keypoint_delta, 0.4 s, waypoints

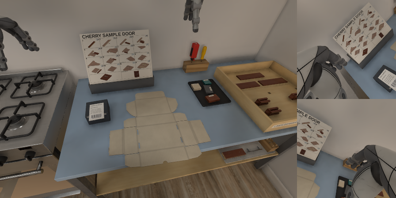R 141 151 520, 0 100 0, 7 0 100, 104, tips 9 -10 133, 25 112 135, 7 113 135, -11 113 131. L -398 218 410, 0 100 0, -7 0 -100, 104, tips 9 10 133, 25 -112 135, 7 -113 135, -11 -113 131. Base. Camera 670, 0 70 71, 100 0 0

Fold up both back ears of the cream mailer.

R498499500500500499500500499 L498500500500500499500500499 B500487509
